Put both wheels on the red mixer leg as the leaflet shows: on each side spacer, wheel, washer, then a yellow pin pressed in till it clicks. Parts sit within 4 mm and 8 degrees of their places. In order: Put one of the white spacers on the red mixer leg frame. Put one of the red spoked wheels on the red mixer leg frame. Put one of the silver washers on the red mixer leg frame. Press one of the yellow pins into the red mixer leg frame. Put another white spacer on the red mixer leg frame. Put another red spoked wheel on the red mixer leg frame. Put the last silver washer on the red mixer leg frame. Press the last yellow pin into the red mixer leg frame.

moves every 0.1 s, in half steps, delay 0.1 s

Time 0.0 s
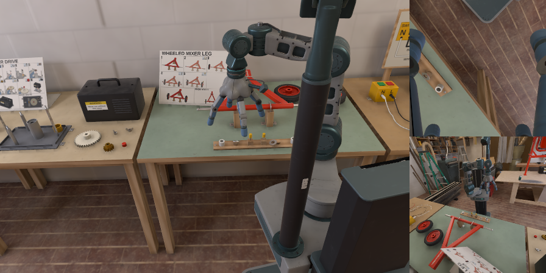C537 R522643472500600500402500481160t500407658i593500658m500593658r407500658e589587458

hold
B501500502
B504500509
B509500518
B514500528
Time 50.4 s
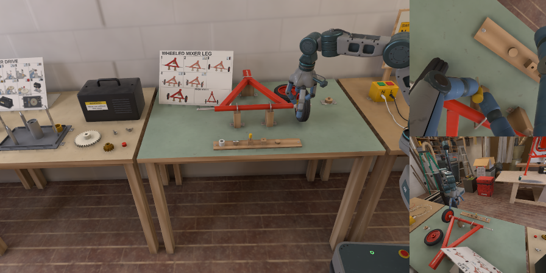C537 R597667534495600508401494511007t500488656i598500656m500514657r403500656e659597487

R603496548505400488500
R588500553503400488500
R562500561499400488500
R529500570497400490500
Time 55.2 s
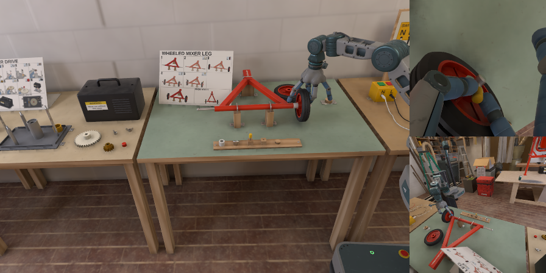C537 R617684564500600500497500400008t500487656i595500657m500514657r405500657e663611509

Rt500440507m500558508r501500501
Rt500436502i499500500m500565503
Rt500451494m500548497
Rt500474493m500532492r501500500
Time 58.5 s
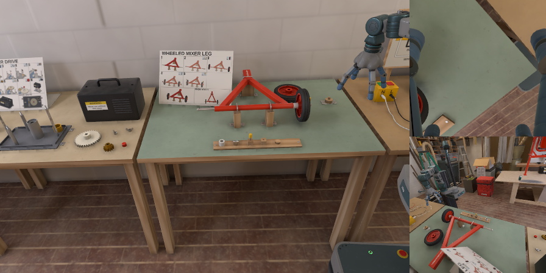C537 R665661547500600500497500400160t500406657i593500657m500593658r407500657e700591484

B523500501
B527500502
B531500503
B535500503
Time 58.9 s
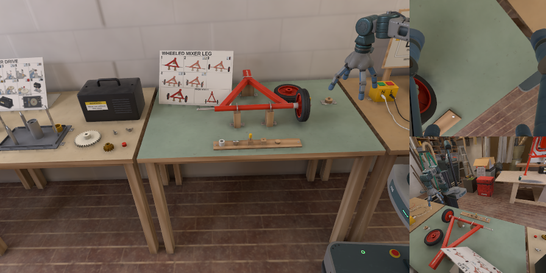C537 R655661548500600500498500400160t500406657i593500657m500593658r407500657e690591485

B539500503
B542500503
B545500503
B549500503
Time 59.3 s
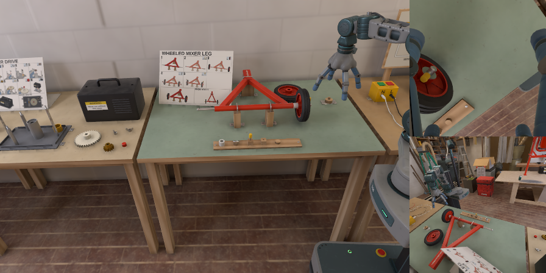C537 R637661549500600500498500400160t500406657i593500657m500593658r407500657e672591487

B552500503
B555500503
B558500504
B561500504
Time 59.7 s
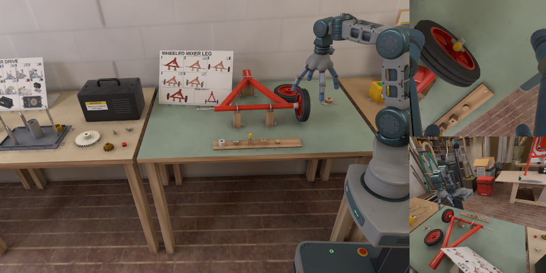C537 R613661551500600500499500400160t500406657i593500657m500593658r407500657e649591488

B563500504
B565500504
B567501504
B569501504
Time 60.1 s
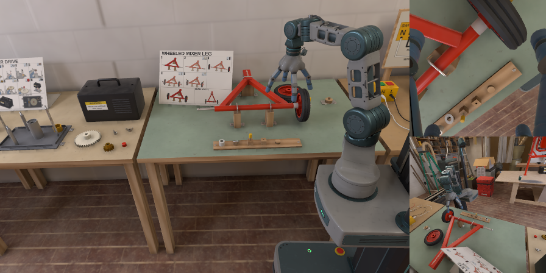C537 R584661552500600500500500400160t500406657i593500657m500593658r407500657e621591490

B570500503
B571500502
B572500504
B573501505
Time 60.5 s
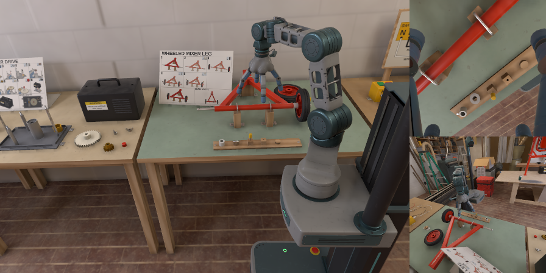C537 R551661553500600500502500400160t500406657i593500657m500593658r407500657e589591492

B574501505
B574500503
B574500502
B574500504
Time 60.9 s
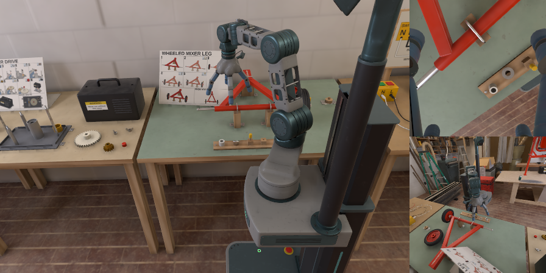C537 R517661554500600500503500400160t500406657i593500657m500593658r407500657e555591494

B574501505
B573501505
B572500503
B570500502
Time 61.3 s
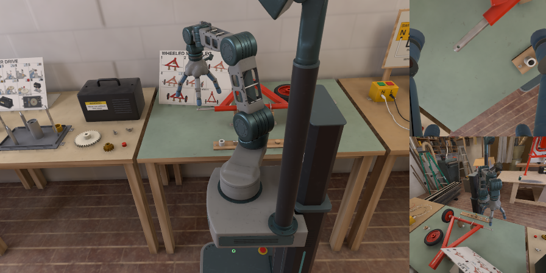C537 R482661555500600500505500400160t500406657i593500657m500593658r407500657e521591494

B569500504
B567500505
B566500504
B564500504
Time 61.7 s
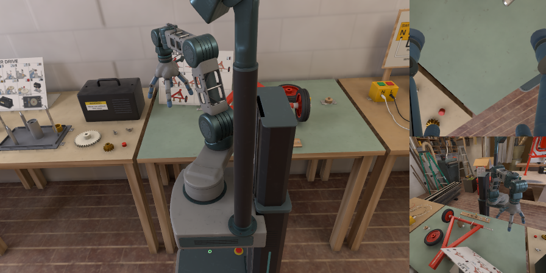C537 R450661555500600500505500400160t500406657i593500657m500593658r407500657e490591495

B561500504
B558501504
B556501504
B553500502
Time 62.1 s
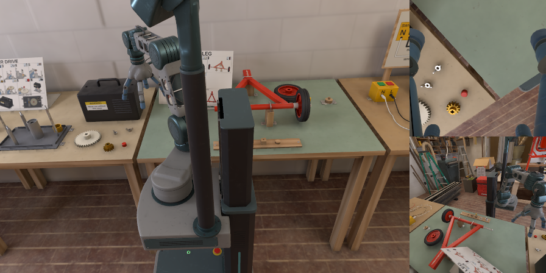C537 R421661554500600500507500400160t500406657i593500657m500593658r407500657e462591495

B549500501
B546500502
B543500502
B540500502
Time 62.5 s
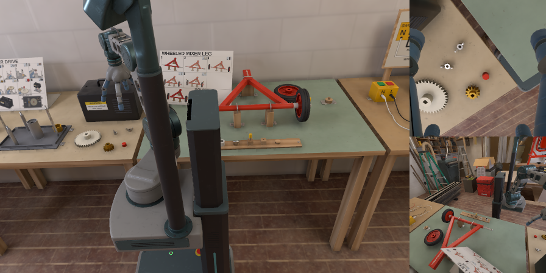C537 R398661554500600500507500400160t500406657i593500657m500593658r407500657e439591495

B536500503
B532500502
B528500502
B524500501
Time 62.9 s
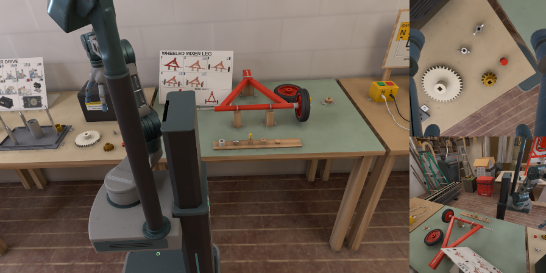C537 R381661554500600500508500400160t500406657i593500657m500593658r407500657e422591495

B520500501
B516500501
B511500501
B507500501
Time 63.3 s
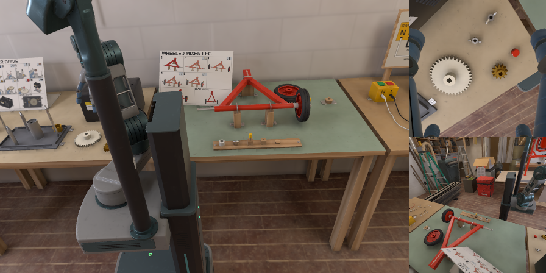C537 R371661553500600500508500400160t500406657i593500657m500593658r407500657e413591495

hold
hold
hold
hold
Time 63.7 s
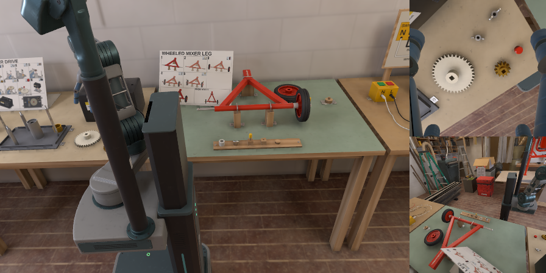C537 R369661553500600500509500400160t500406657i593500657m500593658r407500657e411591495

hold
R516504499498504500500t500511500i489500500m500489500r511500500
R538510499496508500500t500513500i487500500m500488500r512500500
R572516499494514500500t500511500i488500500m500490500r511500500
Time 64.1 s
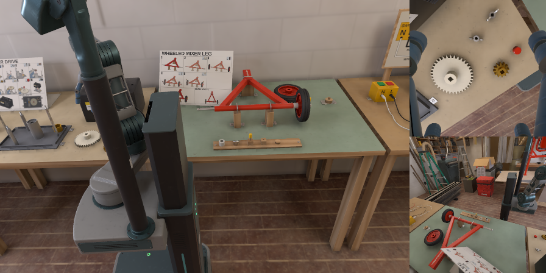C537 R372662553500600499507499400156t500413658i588500658m500588658r412500658e412591495

R596522499492520499500t500511500i489500500m500490499r511500500
R614528498490524497500t500512500i488500500m500490499r511500500
R623530497490526497500t500511500i488500500m500490500r511500500
R623530495490528499500t500511500i489500500m500489500r511500500
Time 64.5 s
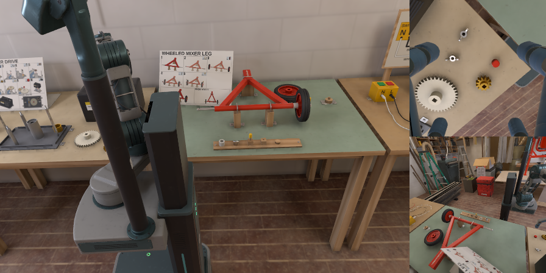C537 R393667553500600493492493401127t500428658i573500658m500574658r426500658e420590493

R623528493492530499500t500512500i489500500m500488500r511500500
R623528491492534499500t500511500i489500500m500489500r511500500
R623528487494536502500t500512500i488500500m500489500r511500500
R624528483498540502500t500512500i488500500m500488500r511500500
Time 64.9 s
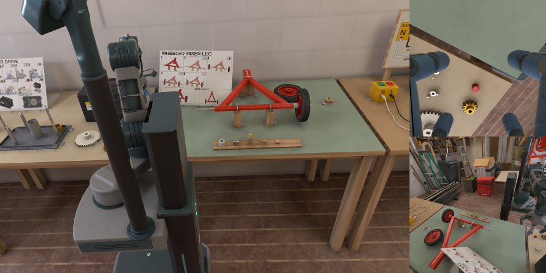C537 R419673551497599487469487406100t500442658i560500658m500562658r439500658e431590491

R622526481498544502500t500512500i488500500m500488500r511500500
R622526479500548504500t500512500i488500500m500488500r512500500e541500487
R622526479502550504500t500513500i488500500m500488500r512500500e533498490
R620526477502550504500t500513500i487500500m500487500r513500500e535500493
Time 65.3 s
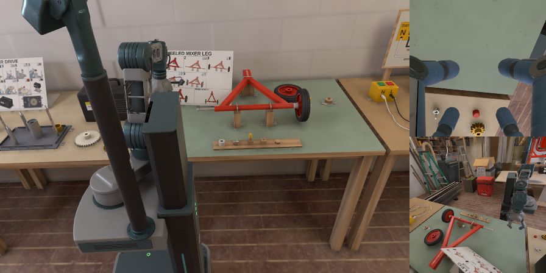C537 R445679547490599488440484422070t500458658i546500658m500548658r452500658e441590488

R620526475502550502500t500508500i487500500m500487500r513500500e536504499
R622526471502550502500t500506500i493500500m500487500r513500500e536506503
R621524469502550500500i494500500m500494500r507500500e534508504
R617524462504550500500i498500499m500498499r502500499e534508500
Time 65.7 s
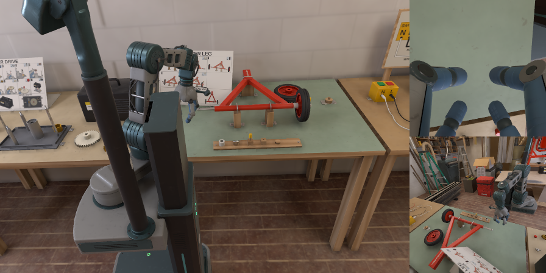C537 R471685541483598494416483449044t500469658i533500658m500532658r468500658e449591488

R615522456506548498500t500506498i491500497m500493497r507500497e530508498
R612520450506548494500t500501500i498500500m500497500r502500500e529508492
R606520446507548492500e527508490
R598516447507544492500m500501501r499500501e525510492
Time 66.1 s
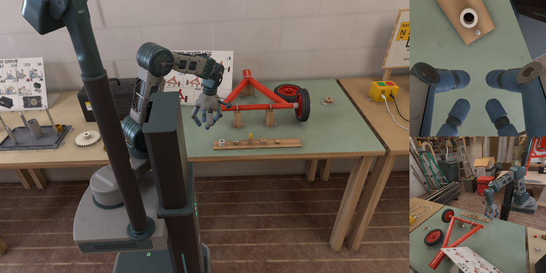C537 R495690531484599504403485482036t500473657i528500657m500528657r472500657e456593487

R582514454506536494500t500499500e523512492
R556510468504524496500
R536506481502516496500
R517502493
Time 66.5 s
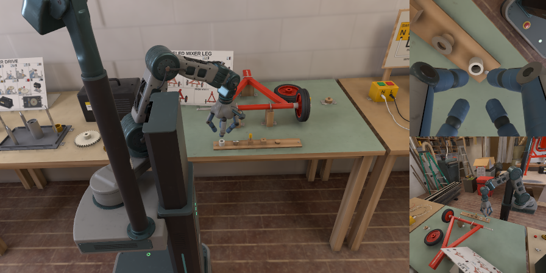C537 R511693523488599512401488504038t500471658i529500658m500529657r471500658e462595485

R504500498
hold
hold
R496510502
R494524506
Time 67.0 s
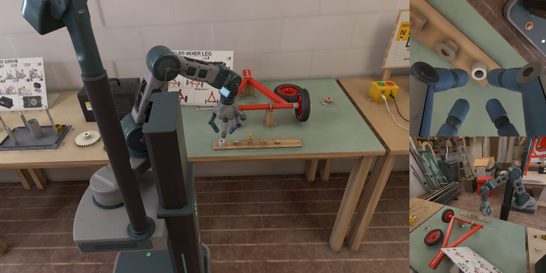C537 R512693522490599512401489506038t500471657i529500658m500529657r471500658e463595484

R489544509
R487560509
R489556507
R494544504
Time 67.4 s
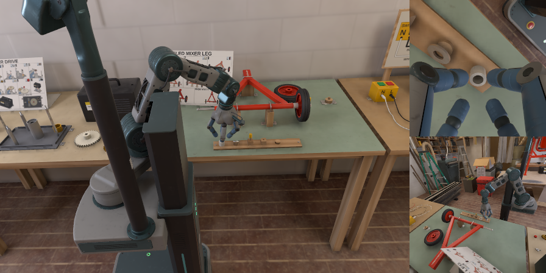C537 R510701524489599512401489506038t500471657i529500658m500529657r471500658e465597487

R498536502
R500530500
R500518500
hold
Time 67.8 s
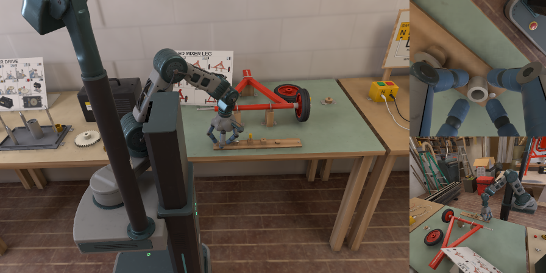C537 R510710524489599512401489506038t500471657i529500658m500529657r471500658e468600489

hold
Rt500505500i495500500m500495500r505500500
hold
Rt500505500m500495500r505500500
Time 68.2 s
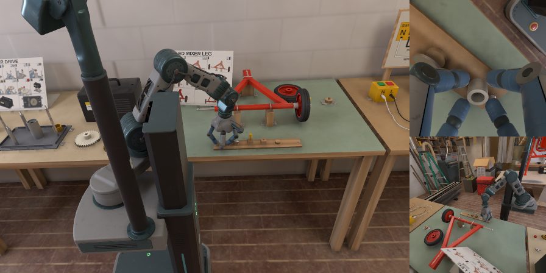C537 R510710524490599512401489506033t500474657i527500657m500527657r473500658e468600489

Rt500505500i496500500m500495500r505500500
R498502500t500504500i496500500m500495500r505500500
Rt500505500i496500500m500495500r505500500
Rt500499500i496500500m500500499r501500500
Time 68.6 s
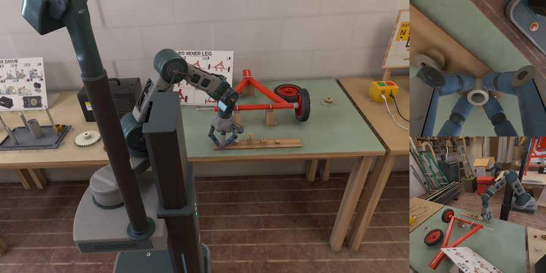C537 R510710524490599512401489506023t500480658i521500657m500522658r479500658e468600489

Rt500502499i497500499m500495498r505500498
Rt500507496i490500495m500487494r512500494
Rt500512495i484500492m500481491r518500491
R500496500t500512494i483500491r519500490
R500488500t500511495i484500492m500482491r518500491
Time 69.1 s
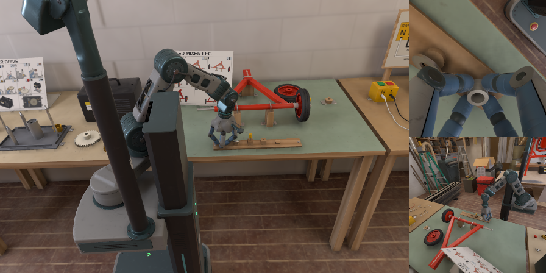C537 R510711524490599512401489506021t500481657i520500657m500520657r480500657e468600489

R498476502500500498500
R496462504498500496500
R487464517495498486500
R471480536490494469500
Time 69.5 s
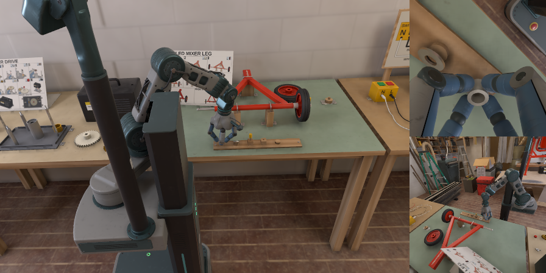C537 R509706524491599511401490506020t500481657i520500657m500520657r480500657e465598489

R452496553483490455500
R439506560480486444500
R432508559478482440500
R424506559476478438500
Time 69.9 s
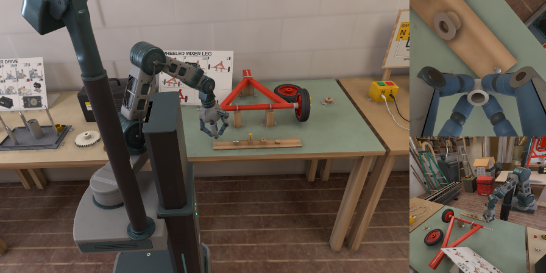C537 R502704534520598502402520499020t500481657i520500657m500520657r480500657e446594497

R416504556476476438500
R414502556478474438500
R418496556480476438500
R424488559482478439500
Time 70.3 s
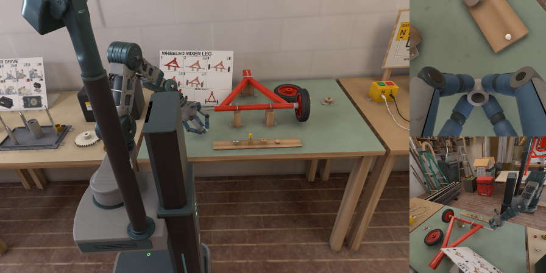C537 R486705545559580495421557478020t500481657i520500657m500520657r480500657e422598513

R433482561485482437500
R441474564489484435500
R451472561494486439500
R460472553496490446500
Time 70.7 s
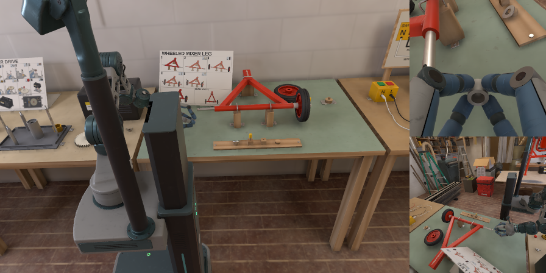C537 R473700558588547498456581462020t500481657i520500657m500520657r480500657e399614531

R471478540497492458500
R480486527498494470500
R489492513499496482500
hold
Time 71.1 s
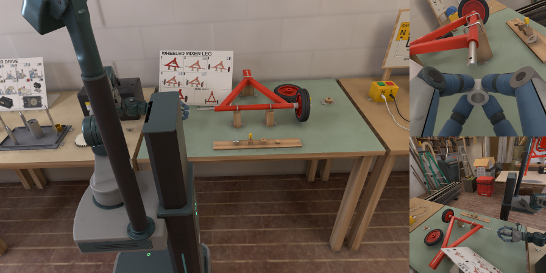C537 R467694567598518502485589458020t500481657i520500657m500520657r480500657e388632539

hold
hold
R522496500500502498500e506510496
R542492501500502496500e518514495
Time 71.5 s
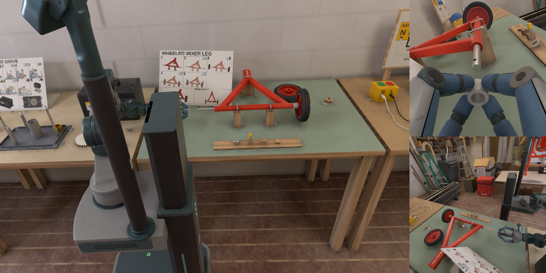C537 R466694568599515503488590458020t500481657i520500657m500520657r480500657e387634540

R546492497500502496500
R540494499500502496500
R530496500
R524500500
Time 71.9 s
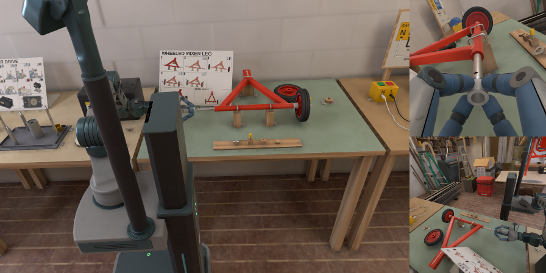C537 R475692568599512501490590458020t500481657i520500657m500520657r480500657e392636540

R530500498
R542500497
R550500498
R550500500
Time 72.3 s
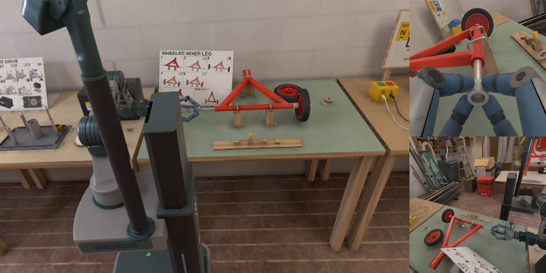C537 R482692568599511501490590458020t500481657i520500657m500520657r480500657e398636540

R550500500
R548500498
R548500498
R546498497
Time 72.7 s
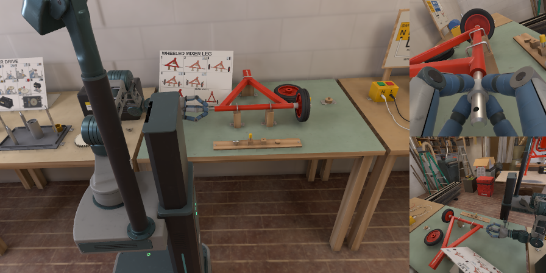C537 R493692568599511501490590458020t500481657i520500657m500520657r480500657e406636541

R528500500
R510500501
R502500500
Rt500510495i483500491
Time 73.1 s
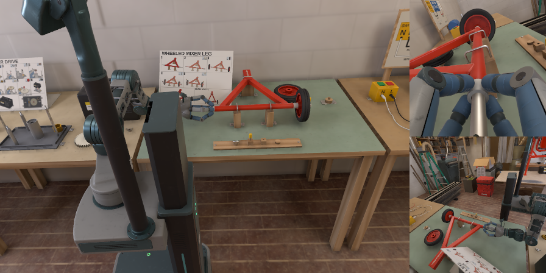C537 R499692567599511501490590458020t500481657i520500657m500520657r481500657e411636541

Rt500508497i487500494m500487494r513500494
R500500500t500503499i496500498m500495498r504500498
R498500500t500499500i501500500m500501500r499500500
R498500500t500497500i503500500m500503500r497500500
R496500500t500495500i505500500m500505500r495500500
Rt500482500i518500500m500517500r482500500
R492500499t500473500i527500500m500527500r473500500
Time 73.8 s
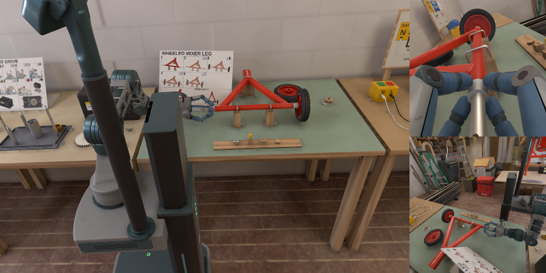C537 R498692567599511501490590458027t500477657i523500657m500523657r477500657e411636541

R482500501t500467500i535500500m500534500r466500500
R466500502t500465500i537500500m500537500r463500500
R438498501t500466500i539500500m500538499r462500499
R414498502t500469500i534500500m500531500r468500500
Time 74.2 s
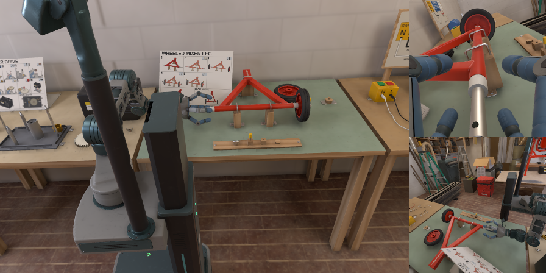C537 R495692568599512501490590458100t500440658i559500658m500558658r442500658e408636541

R408494503506504506500t500481500i523500499m500522499r478500499
R422490502515510513500t500489499m500513499r488500499
R446480504532520526500
R467472508545528537500r498500500
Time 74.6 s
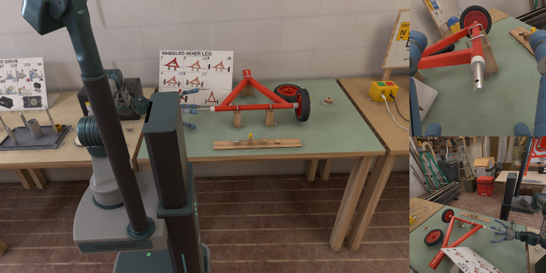C537 R477691568599516500485592463160t500408658i593500658m500591658r409500658e394633539

R483468511551532546500
R491470513551534548500
R499474518549536548500
R508480523547538548500
